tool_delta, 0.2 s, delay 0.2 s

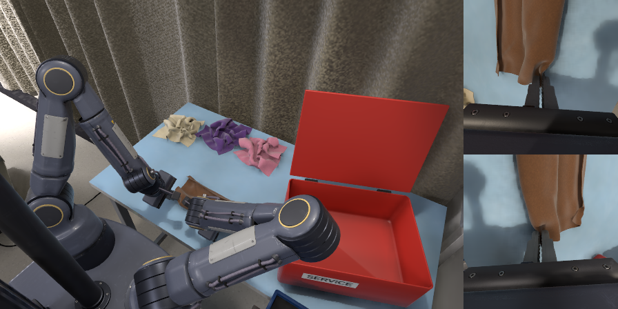R -24 840 499, 24 89 38, 48 -45 76, 3. L -207 840 614, 24 89 38, -48 45 -76, 4. Base. Camera 868, 0 72 70, 100 0 0

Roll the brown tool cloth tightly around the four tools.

R500498501499500501499 L500501501501500500498 B500500500
